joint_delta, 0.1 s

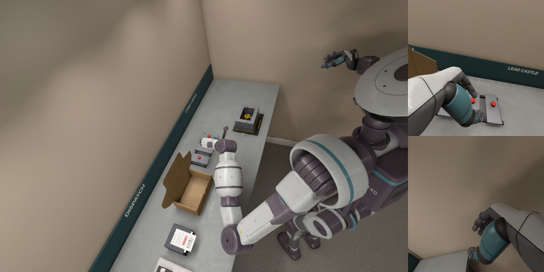R joints 82 92 -83 132 22 -51 147, 611 -427 367, 71 45 -54, 53 -85 1, 43, tips 22 26 153, 34 90 154, 9 89 155. L joints 5 41 -4 124 6 -73 103, 611 390 133, 58 -31 -75, -45 -89 2, 22, tips 22 -28 153, 22 -87 155, 9 -54 93. Torso joints 564. Base. Camera -195 592 1204, 62 -13 -77, -39 -90 -17

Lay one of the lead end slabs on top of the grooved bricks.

R500500500500500500500501t500500500i500500500 L477453519503406484560500t500500500i500500501m500500500 B500500500
